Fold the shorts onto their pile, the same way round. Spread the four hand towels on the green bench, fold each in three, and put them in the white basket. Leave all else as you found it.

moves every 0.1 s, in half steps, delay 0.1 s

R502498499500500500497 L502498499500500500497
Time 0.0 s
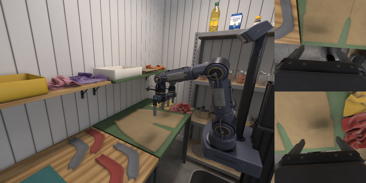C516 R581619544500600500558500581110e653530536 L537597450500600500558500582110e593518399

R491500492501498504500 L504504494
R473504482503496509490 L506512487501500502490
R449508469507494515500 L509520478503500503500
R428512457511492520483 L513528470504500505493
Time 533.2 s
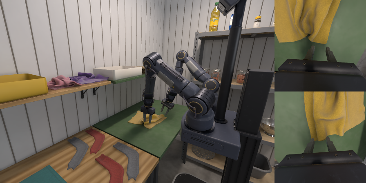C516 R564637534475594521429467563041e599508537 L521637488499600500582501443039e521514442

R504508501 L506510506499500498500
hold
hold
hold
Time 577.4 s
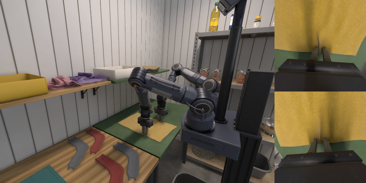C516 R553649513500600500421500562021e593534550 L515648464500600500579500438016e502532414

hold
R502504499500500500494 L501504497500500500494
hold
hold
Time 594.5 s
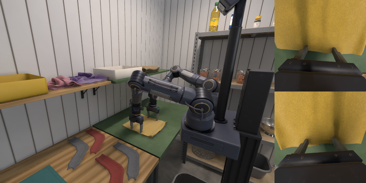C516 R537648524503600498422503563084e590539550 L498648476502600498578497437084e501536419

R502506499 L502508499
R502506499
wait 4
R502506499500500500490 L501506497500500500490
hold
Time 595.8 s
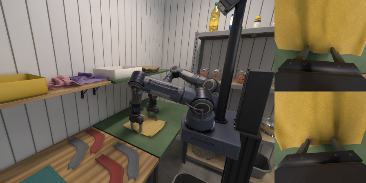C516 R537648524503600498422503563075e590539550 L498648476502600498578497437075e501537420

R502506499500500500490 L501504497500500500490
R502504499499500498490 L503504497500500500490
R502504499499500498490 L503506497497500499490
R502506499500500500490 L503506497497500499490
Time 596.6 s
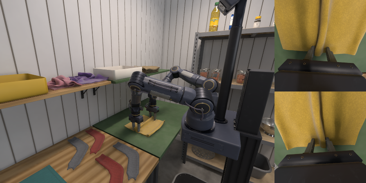C516 R537648524504600497422505562037e590540550 L498648476504600497578495437037e501538420

R503504501499500498490 L501506497497500497490
R502506499499500496490 L501506497497500497490
R502506499497500497490 L501504497497500497490
R502504499497500497490 L503506497496500495490
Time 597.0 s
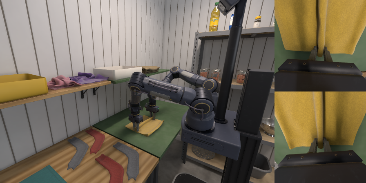C516 R537648524506600495422508563020e590541550 L498648476506600495578493438020e501539420

R504506499497500497493 L505506496497500497490
R504506499499500498493 L505506496497500499493
R504506499500500500494 L505506496499500498493
R504506499500500500494 L505506496499500498494
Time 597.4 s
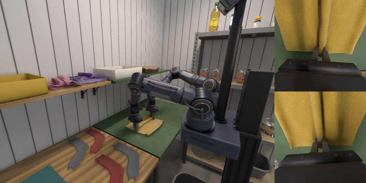C516 R536648524508600494423510563012e590542550 L498648477507600494578490438012e500539421

R504504499499500498494 L505506496499500498494
R504506499 L505508496498500501494
hold
L504506494
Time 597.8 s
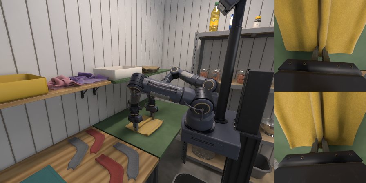C516 R536648524508599493423510563011e590542550 L498648477508600494578490438011e500539421

hold
L505506496499500498500
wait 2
R504494499504500505500 L503496497503500503500
R504480499510500509500 L503482497507500508500
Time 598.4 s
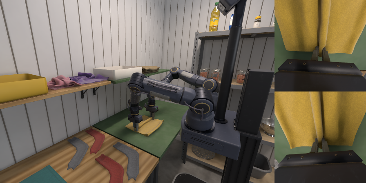C516 R536648524508599493423510563011e590542550 L498648477508600494578490438011e501539421

R503462501513500514500 L501464497511500515500
R499448503517500520500 L498448501515502520500
R497442503518500523500 L497440503518502521500
R495440504518500523500 L495438504518500523500
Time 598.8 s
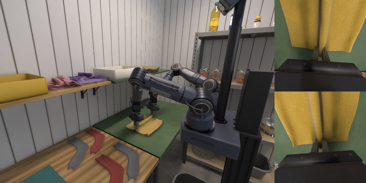C516 R536642524498600502422497563010e592532549 L498642477498600501578502437011e503530418

R494438506518500523500e519440481 L493440504518500523500
R490440508518500523500 L492442507518500523500e525446481
R487442511518500523500 L487442511518500523500e526452483
R485444511520500523500 L485444511520500523500
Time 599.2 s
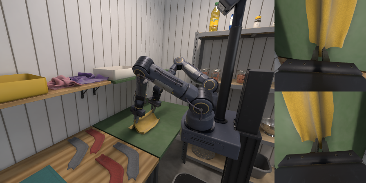C516 R535629526481597515425476561010e596519544 L496629478482597514575523439011e508517414

R487442511520500523500 L487442511520500523500
R490446508518500521500 L490446508518500521500
R494456506515500518500 L494458506515500518500
R497472505511500515500 L497472503511500515500
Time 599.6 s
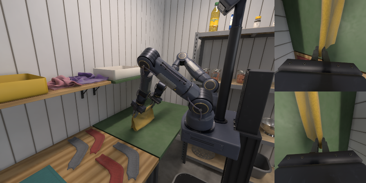C516 R531616528465589529431454556010e600508539 L493616480465589529569545444011e515506410

R499486503507500508500 L499484503
R500494500503500503500
hold
hold
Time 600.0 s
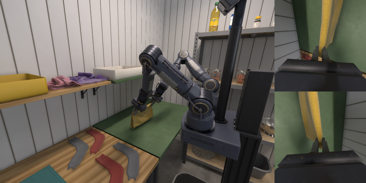C516 R531614529460586533433448554010e600507538 L493614481461586532567551446011e516505410

hold
hold
R509504495 L508504493
R517510488 L515510489
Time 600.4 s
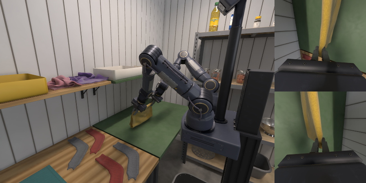C516 R531614529460586533433448554010e600507538 L492614481461586532567551446011e516505410

R525516481 L523514482501500502500
R532520475 L532518475
R533520472498498501500 L535522471
R535520471497498499500 L535522473
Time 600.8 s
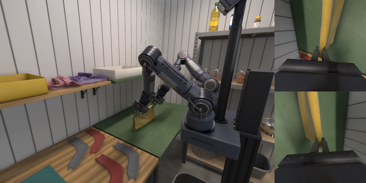C516 R535617525460586533433448554010e599508538 L497617477460586532567551446011e515506409

R535522473 L535520473499500498500
R535522471499500496500 L535520471499500496500
R535520473 L533522472497500497500
R537522471497500497500 L535524471
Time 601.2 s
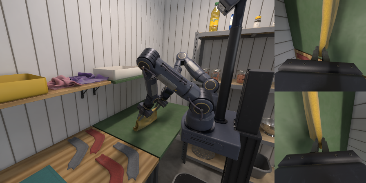C516 R542622520461586531432450554010e597510539 L504621472461586532567550446011e513509407

R535524473 L535524473497500499500
R533526474497500497500 L533526474499500496500
R532528475 L532528475
R530530475499500496500 L530530475497500499500
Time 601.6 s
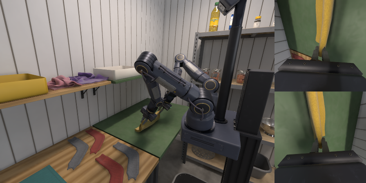C516 R550627513463588529431452555010e593515540 L511628466463588530568548445011e509515406

R530532477 L532532476497500499500
R528532478497500499500 L528532478497500497500
R528534478497500499500 L528532478
R529534480499500496500 L528534478
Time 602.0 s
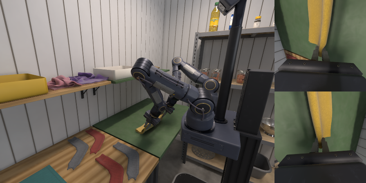C516 R555633509464589529431454555010e589521540 L516634462464589529569546444011e505521407

R528536478 L528536478499500498500
R525536479497500499500 L525534481
R520530485 L520530485497500499500
R516522490 L515522489497500499500
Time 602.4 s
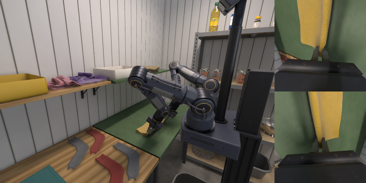C516 R560642504465590527430456556010e583532541 L522642457466589529569545444011e500533408

R509512495499500498500 L509512495
hold
hold
hold
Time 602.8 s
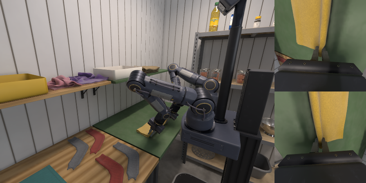C516 R562644504466590527430457556010e582534541 L523644456466590528570544443011e500535408

R495482504501500502500 L493482504
R489460510 L487460511
R480436517501500502500 L480436517501500502500
R475420521503500503500 L477420518501498504500
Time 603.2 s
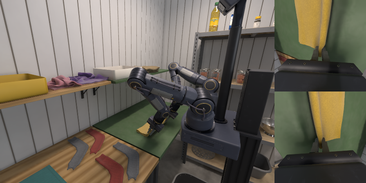C516 R560639505465590527430456556010e586525540 L521639458466590528570544443011e503525407

R473410520 L473410520
R473408520 L472408518502498499500
R472410518e572418482 L474408517502498499500
R474408517500498500500 L477406514
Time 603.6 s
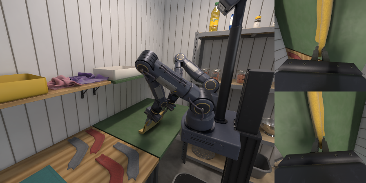C516 R555623509464589529431454555010e595510537 L516623461464589528570545444011e513509404

R479408513 L482406510500498500500
R482406510500498500500 L487406506
R485404505501498502500 L492406501500498500500
R490406501501496502500 L495406497501496502500
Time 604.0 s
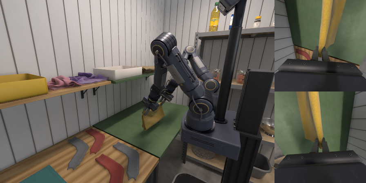C516 R550604512464589528430454555010e611496532 L512603463464589528571545446011e531491397

R489402499 L494402496
R491402499500498500500 L496404493
R491404497500498500500 L496406493500498500500
R491406497e547484484 L494406494
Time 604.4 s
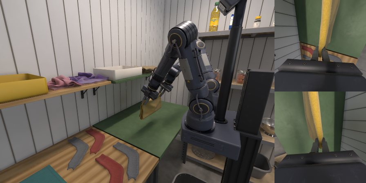C516 R547584512463589527429454553010e626487526 L511584463463589528571546447011e547483387

R491406497502498499500e540488487 L494406494500498500500
R491406497503498501500e533488485 L494406494500498500500
R488404496503498503500 L491402492503498503500
R485406494504498505500 L489406491504498505500
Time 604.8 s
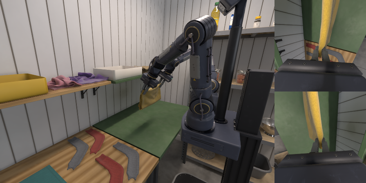C516 R544561511462588528429453551010e636483521 L509561462462588527572547448011e563480379

R483406493504498507500 L486406490504498507500
R481404494506500511500 L484406491505498509500
R480404492508500512500 L482404489508498510500
R480406490508498510500 L479406488508498510500
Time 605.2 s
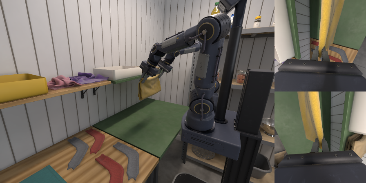C516 R541544510457585530430448549010e639482519 L506544460458586530570552451011e570479376

R475404489508498510500 L475404489508498512500
R473404490508500512500 L473404490508498512500
R470406493509500514500 L472406493508500512500
R465406497511500513500 L469406496509500514500
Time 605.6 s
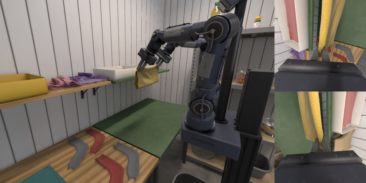C516 R535522508450579534435439545010e636482517 L500522458450580534566561455010e575480374

R461412503510500511500 L463412502509498514500
R454414509508500512500 L454412507508498512500
R446418516508500512500 L446416516508500512500
R440424522508500512500e439512501 L442424522506500513500
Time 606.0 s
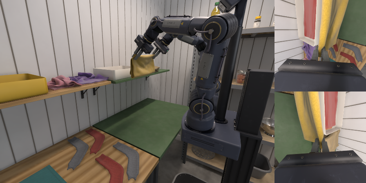C516 R527505508444574538439432542010e629482517 L493506458444574538561568459010e572479375

R436436530509500514500e439514500 L436438530508500512500
R431450538509500514500 L429450539509500514500
R427470546509500514500 L425470546509500514500
R423486553508500512500 L424486551508500512500
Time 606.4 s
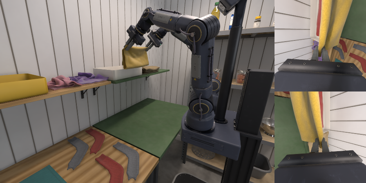C516 R513492515438567542445425538010e616485517 L479492464438567542555575462010e559480381

R424498555508500510500 L426498555505500509500
R424502555505500509500 L424502555504500507500e422524550
R424502555505500509500 L424502557505500509500e426530555
R426502555504500507500 L424504555507498508500e435530558
